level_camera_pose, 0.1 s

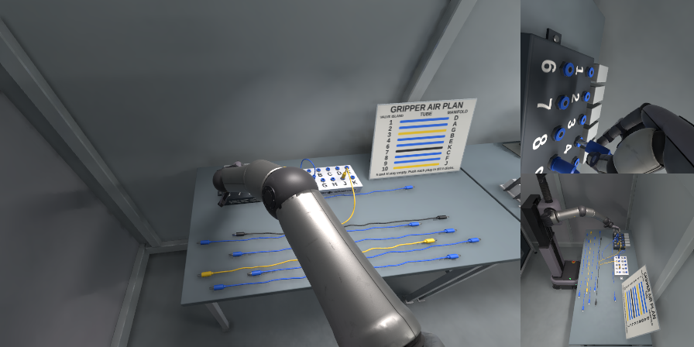R -43 574 541, 62 71 33, -47 0 88, 4, tips 14 27 104, 13 50 105, 6 38 55, -8 35 49. Base. Camera 678, 0 72 70, 100 0 0
R489643385562571533453500588004t500500500i500500500m500500500r500500500 B500500500

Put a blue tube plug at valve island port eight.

R489644385564569534453500588000t500506498i501494498m500500499
